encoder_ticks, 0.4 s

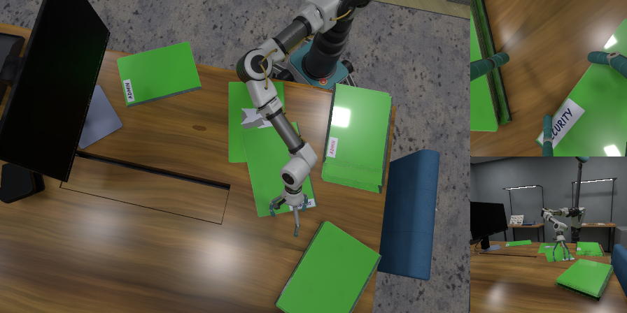R joints 30 94 -45 93 74 -44 -141, 535 -754 28, 42 -22 -88, -78 42 -47, 125, tips 0 -69 200, 60 33 199, -60 33 200. Torso joints 257. Base. Camera 472 -995 1418, -19 16 -97, 62 78 1
2389,3120,1533,3105,2887,1548,445,125,0,-69,200,60,33,199,-60,33,200,257,0,0,2048

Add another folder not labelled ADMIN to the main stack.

2389,3120,1532,3106,2884,1549,448,126,0,-69,199,60,35,199,-60,36,200,257,-8,6,2048
